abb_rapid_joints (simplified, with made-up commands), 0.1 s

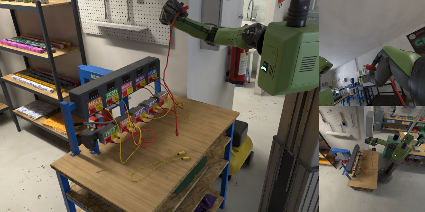R joints 25 76 99 71 160, 367 -271 688, -38 91 -16, 61 38 70, 2, tips 18 34 106, 18 57 108, 6 45 63, -10 43 56. Torso joints 914. Base. Camera 718 812 855, -18 -86 -47, -97 22 -3
MoveAbsJ [24.7,76.1,98.9,71.0,160.0], v10, fine, tool0;
g_MoveTo 2.5;
Set_thumb [17.6,33.9,106.2];
Set_index [18.4,57.5,107.7];
Set_middle [6.2,45.2,62.6];
Set_ring [-9.9,42.7,55.8];
Set_torso [913.7];
Set_base [0.0,0.0,0.0];

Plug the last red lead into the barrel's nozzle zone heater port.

g_MoveTo 0.0;
Set_thumb [19.0,53.9,94.1];
Set_index [23.4,36.5,92.7];
Set_middle [6.2,44.4,63.0];
Set_ring [-9.9,42.8,55.8];
